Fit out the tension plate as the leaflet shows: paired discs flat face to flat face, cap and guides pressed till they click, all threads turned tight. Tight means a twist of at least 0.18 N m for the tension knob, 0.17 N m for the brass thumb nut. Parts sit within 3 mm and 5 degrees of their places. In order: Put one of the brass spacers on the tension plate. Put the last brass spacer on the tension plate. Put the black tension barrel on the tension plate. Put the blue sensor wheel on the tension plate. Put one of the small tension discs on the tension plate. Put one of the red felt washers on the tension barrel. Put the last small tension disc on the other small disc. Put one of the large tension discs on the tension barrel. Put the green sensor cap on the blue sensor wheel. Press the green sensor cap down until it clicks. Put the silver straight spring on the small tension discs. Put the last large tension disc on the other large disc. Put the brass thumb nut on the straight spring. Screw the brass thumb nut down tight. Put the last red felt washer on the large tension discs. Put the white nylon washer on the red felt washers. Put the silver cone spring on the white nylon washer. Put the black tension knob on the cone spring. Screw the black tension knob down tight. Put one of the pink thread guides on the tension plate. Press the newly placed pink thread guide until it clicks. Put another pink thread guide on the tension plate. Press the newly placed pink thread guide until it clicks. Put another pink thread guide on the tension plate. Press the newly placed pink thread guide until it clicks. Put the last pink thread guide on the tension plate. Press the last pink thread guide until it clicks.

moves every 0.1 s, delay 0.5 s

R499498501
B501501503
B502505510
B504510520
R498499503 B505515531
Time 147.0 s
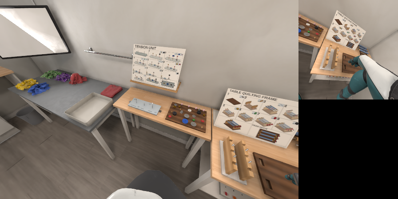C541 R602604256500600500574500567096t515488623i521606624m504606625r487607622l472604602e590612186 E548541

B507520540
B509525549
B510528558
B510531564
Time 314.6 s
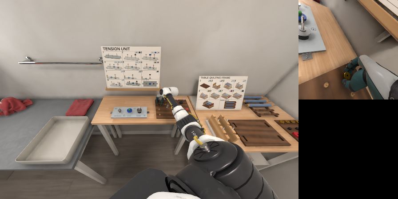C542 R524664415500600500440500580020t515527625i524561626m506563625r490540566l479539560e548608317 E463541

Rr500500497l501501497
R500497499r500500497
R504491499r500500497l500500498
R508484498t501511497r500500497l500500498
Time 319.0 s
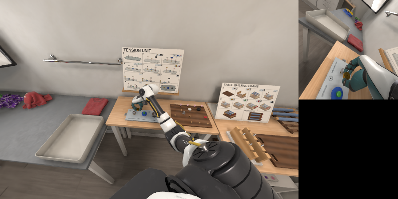C542 R477646381500600500403500523017t516528624i525559626m507561625r490543556l478542551e533619309 E463541

hold
hold
R495498501500497500500
R488497503500494500500
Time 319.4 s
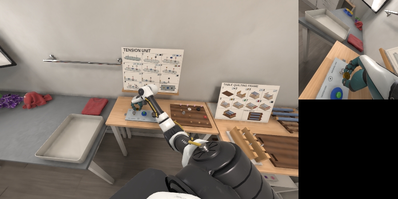C542 R477647381500600500403500523017t516528624i525559626m507561625r490543556l478542551e533619308 E463541

R481497505500491500500
R477498506500489500500
R483503504501491500500
R491507501501494500500
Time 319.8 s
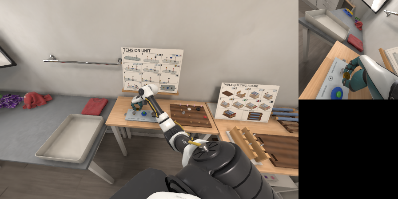C542 R476646381500600500402500521017t516528624i525559626m507561625r490543556l478542551e531618309 E463541

R498505499
hold
R500498499
hold
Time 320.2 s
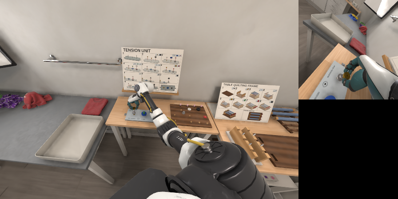C542 R468647384500600500400500507017t516528624i525559626m507561625r490543556l478542551e522614313 E463541

hold
R500500499
R500502499
R500502499
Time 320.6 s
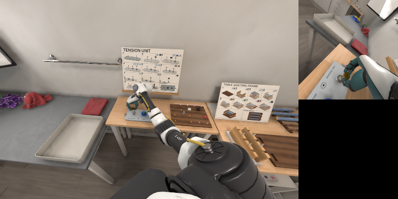C542 R467649384500600500400500505017t516528624i525559626m507561625r490543556l478542551e521613313 E463541

R500502498
R500502498
R500503498t501515496
hold
hold
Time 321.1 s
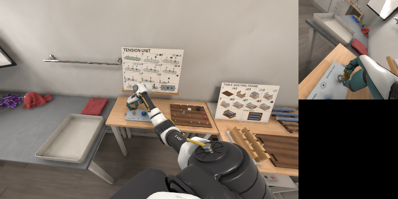C542 R468650384500600500400500505017t516528624i525559626m507561625r490543556l478542551e521614313 E463541

R500498499
R500492499
hold
R501495498
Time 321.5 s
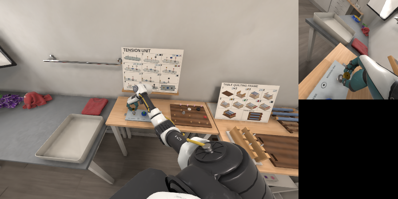C542 R467651384500600500400500505017t516528624i524559626m507561625r490543556l478542551e521614313 E463541

R501499498
R500501499
R499503499
R499503498
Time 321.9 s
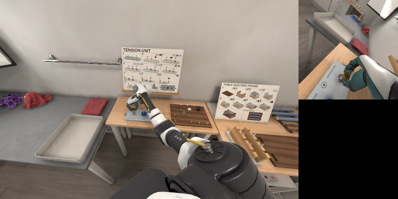C542 R468650384500600500400500505017t515528624i525559626m507561625r490543556l478542551e521614313 E463541

hold
hold
R500498499
hold
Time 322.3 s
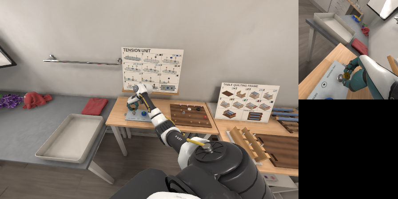C542 R468651384500600500400500505017t515528624i525559626m507561625r490543556l478542551e521614313 E463541

hold
R501500499
R501502499
hold
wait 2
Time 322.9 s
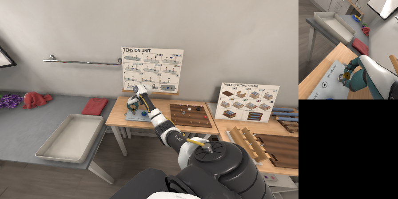C542 R468652384500600500400500505017t515528624i524559626m507561625r490543556l478542551e521614312 E463541

R501499499500522499500t502519494i498490497m499493497
R501500499500544499500
R501499499500552500500t502519494
R500499499500553500500i497489496m500492497
R500500499500553500500
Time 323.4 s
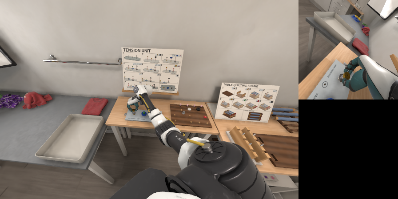C542 R468653384500600500400500505017t515529624i525559626m507561625r490543556l478542551e521614312 E463541

R500499499501553500500
R500499498500553499500
R500499498500553499500
R500500498500554499500
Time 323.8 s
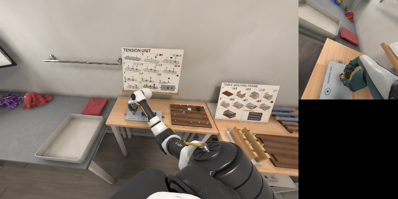C542 R468653384500600499421500561016t515530624i525560626m506562625r490543556l478542551e519624300 E463541

R500500498500553499500
R500499498500554499500
R500499498499552499500
R500499498499547499500
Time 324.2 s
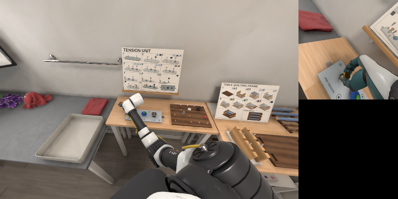C542 R468653384499600499487501599017t515530624i525560626m506562625r490543556l478542551e505624291 E463541

R499499498499542499500
R499499498500533500500t502511497i498493498m500495498
R500499498500518500500t500502500i500499500m500499500
R500498498t500498500i500502500m500502500
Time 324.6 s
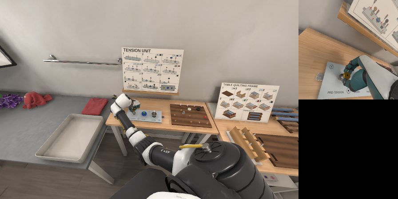C542 R468653385499600500561500579016t515529624i525560626m506562625r490543556l478542551e492614297 E463541

Rt500496500i500504500m500504500
R499498498500494500500t500494500i500509500m500506500r500499501l500499501
R499498498500480500500i500510499m500505500r500499502l500498504
R500498498500467500500t500499500i499506499r500498506l500499503
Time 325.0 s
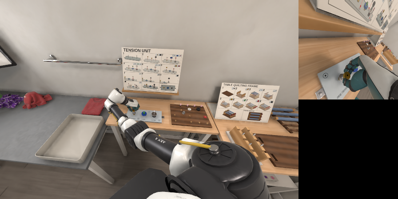C542 R468653384500600501594500535017t515529624i524560626m506562625r490543556l478542551e486601306 E463541

R501498498500458500500i499501500r500499504l501498503
R501497499501453500500r500499507l501499504
R500498499501452500500r500499505l501499504
R500498499501451500500r500499503l500501503
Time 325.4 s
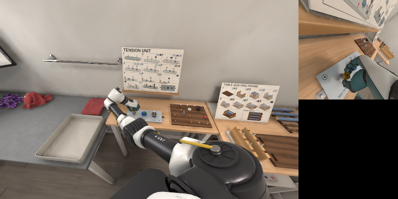C542 R468653384500600500592500539028t515524624i525567626m506567625r490543556l478541552e487605303 E463541

R500498499501451500500t500501500r500500502l500500502
R500498499500451500500r500500501
R500498499500452500500
R500498500500450501500
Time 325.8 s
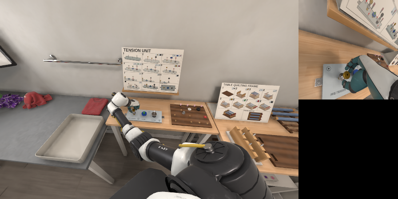C542 R468653384500600500550500586031t515524624i524570626m506569625r490541563l479539557e497620293 E463541

R500498499500451501500
R500498499500451500500
R500498499500451500500
R500498499499452501500t500503500i500495499m500497500
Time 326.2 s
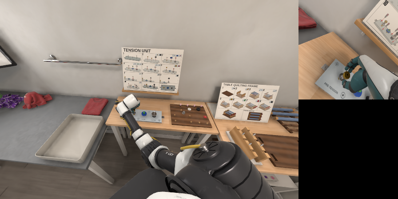C542 R468653384501600500481500598030t515525624i524570626m506569625r490540566l478539560e510625292 E463541

R500497499499467501500t500505500i500493499m500495500
R500497499499487501500i500494500
R500498498499497500500t500504500i500496500m500495500
Rt500499500i500495500m500495500
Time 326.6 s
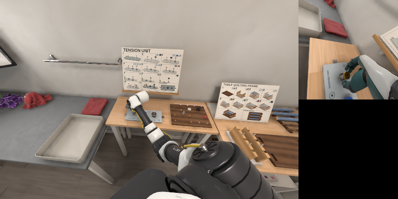C542 R468653384501600501420500560030t515525624i524570626m506569625r490540566l478539560e521622302 E463541

Rt500501500i500499500m500499500
R500499499500501500500t501508498i499497499m500498498r500500499l500500499
R500499499500516500500t502516496i499494498m500495497r500500497l501500497
R500499499500535500500t502520494i498491497m499492497
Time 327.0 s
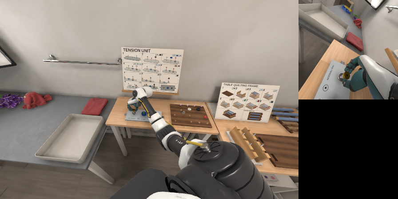C542 R468653384500600500403500526022t515528625i524564625m506565625r490540566l478539560e522618308 E463541

R500499498500546500500r500500497l501501497
R499498498500549500500i498490497m499492497r500500497l501501497
R499499499500550500500m500491497r500500497
R500499499500550500500r500500497l500500498
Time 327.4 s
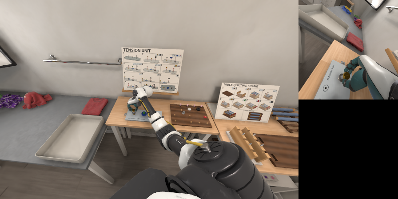C542 R468653384500600500404500528019t515529624i524562626m506563625r490540566l478539559e522619307 E463541

R500498499500550499500
R500499499500549499500r500501497l500500498
R500499499500549499500
R500499499500549499500
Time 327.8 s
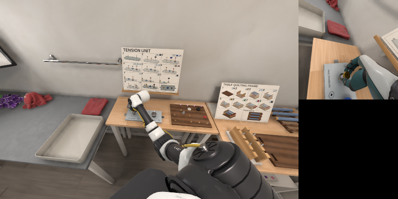C542 R468653384500600499442500581017t514530624i524562625m505563625r490540561l479540555e515625295 E463541

R499499499500549499500r499501498l500501499
R499499499500549499500
R500499499500545499500
R500498498499540500500r500502499l500501499
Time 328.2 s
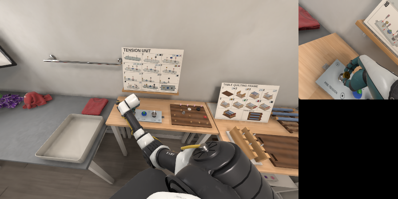C542 R468653384499600500512501599017t515530624i524562626m506562625r490541558l479540553e501623291 E463541

R500498498499533500500t501512497i499494498m500495498r500501500
R500498498500519500500t500503500i500498500m500499500r500499500l500500501
R500498498500507500500t500498500i500502500m500502500l500499501
Rt500497500i500504500m500503500
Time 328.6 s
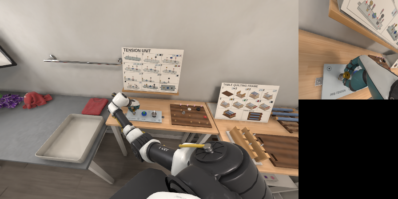C542 R468653384500600500574500567017t514530624i524562625m506562625r490542556l478541552e490611300 E463541

Rt500495500i500507500m500506500r500500501
Rt501495500i500506500r500499504l500500503
Rt501498500i500503500r500499503l501499503
Rr500499506
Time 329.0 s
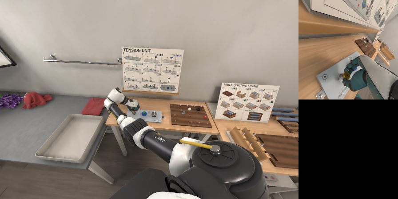C542 R469653384500600500594500533019t514529625i524562626m506563625r490542556l478541551e486601306 E463541

Rl501498503
Rr500500504
R500498499500488500500r500501503l501499503
R500498499500473500500r500500502
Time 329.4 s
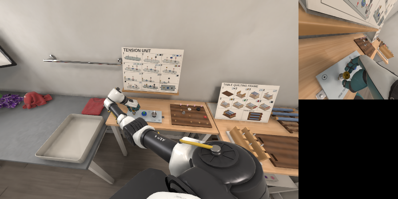C542 R469653384500600500595500533031t515524625i524569626m506569625r490540559l478540553e485601306 E463541

R500499498501463500500
R500498498501457500500r500500501l500501501
R500498498500453500500
R500498499500451500500
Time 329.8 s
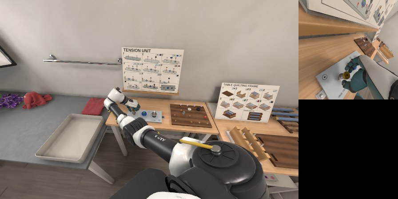C542 R468653384500600500594500535030t515524625i524569626m506569626r490540564l479538557e486603305 E463541

R500499499501451500500l500500501
R501499499501451500500
R500498499500451500500
R500498499500451500500
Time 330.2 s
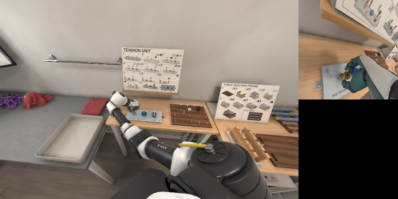C542 R468653384500600500560500580030t515524625i524569626m506569626r490540566l479539559e495618294 E463541

R500498499500452501500
R500498499500451501500
R499498499500451500500
R500498499499452500500
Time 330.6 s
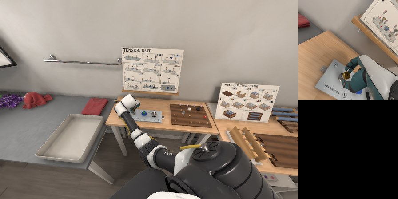C542 R468653384500600500491500600030t515524625i524569626m506569626r490540566l479539560e508625292 E463541

R500498498499458501500t500506500i500494500m500495500
R500498499499474501500
Rt500506500i500494500m500495500
Rt500500499i500493500m500494500
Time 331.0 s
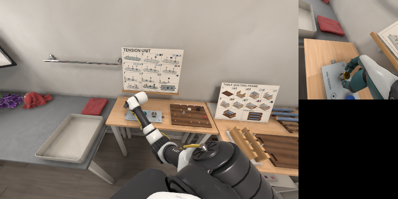C542 R468653384501600501427500568030t515524625i524569626m506569626r490540566l479539560e520623301 E463541

R500498498500500500500i500493500
R500499499500499500500t500503499i499498499m500499499
R501499499500505500500t501512498i499496498m500497498r500500498l500500499
R501499499500524500500t501519495i498494497m500494497r500500497l501500497
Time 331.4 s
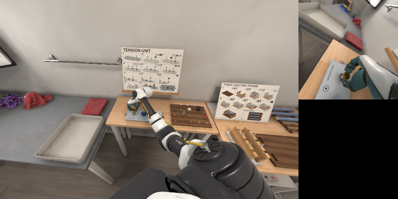C542 R468653384500600500403500525022t515528625i524564626m506565626r490540566l479539560e522618308 E463541

R500499498500541500500t501518495i498492497m500493497
R500498498500548500500t502518495i498490497m500492497r500500497l501501497
R500498499500550500500t503518495m500491496r500500497l501501497
R500498499500550500500t504517495r500500497
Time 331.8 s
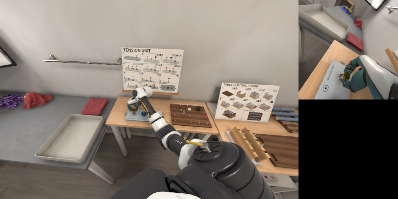C542 R468653384500600500403500525020t515527624i524561626m506562626r490540566l479539560e522618308 E463541

R500499499500549499500r500500497l500500498
R500499499500549499500i498489496r500500497l500500498
R500498499500548499500
R500499499500550499500m499491496r500501498l500501498
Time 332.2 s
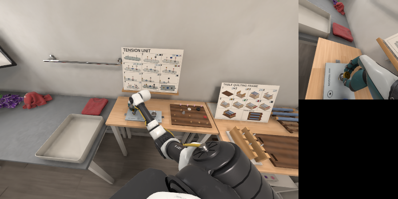C542 R468653384500600499434500575017t514531624i524562626m506563625r490540562l479539556e516625296 E463541

R499499499500550499500
R500498499500549499500
R500498498500547499500t504518495i497490497r499501499l500501499
R500498498500544500500
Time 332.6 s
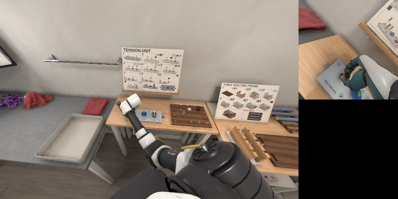C542 R468653384499600500500500600017t515530624i525561626m507562625r490540559l479540553e503624291 E463541

R500498499500540500500t504517495i497491497m500492497
R500498499500528500500t502508498i499495499m500496499
R500498498500513500500t499500500i501500500m500501500r501500500l500499500
Rt500498500i501502500m500502500
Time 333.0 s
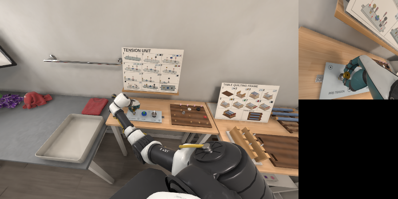C542 R468653384500600500567500575017t514530624i525561625m506562625r490541557l479541552e491613298 E463541

Rt500496500i500504500m500504500
R500499499500490500500t500494500i500508500m500506500r500499502l500500501
R500498499500475500500t500495500i499506500m500504500r499499504l501499505
R500498498500463500500t501499500i499503499
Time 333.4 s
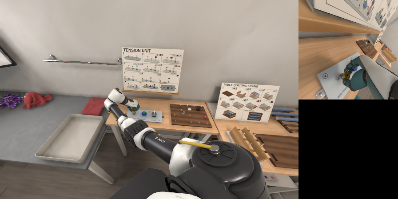C542 R469653384500600500594500534018t515530624i524562626m506563625r490541557l478542551e486601306 E463541

R500498498501457500500r500500506
R500498498501453500500l500500502
R500498499501451500500r500500504l500500502
R500498499501451500500
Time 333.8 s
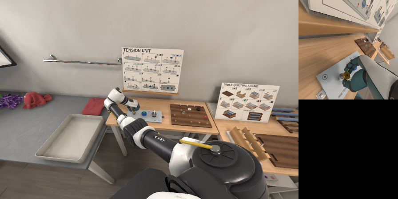C542 R468653384500600500593500538026t514526625i525566626m506567625r491541557l478541551e486603305 E463541

R500499499500451500500l500500502
R500499499500451500500r500500501
R500498499501452500500
R500498499500451500500
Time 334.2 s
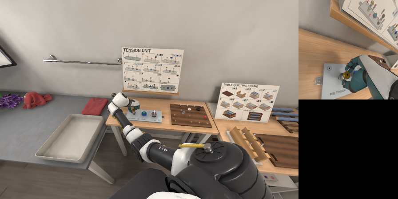C542 R468653384500600500546500589030t515524625i524569625m506569625r490540564l479540557e498620292 E463541

R500498499500451500500
R499498499500451501500
R500498499499450501500
R500497499499456501500t500505500i500496500m500495500
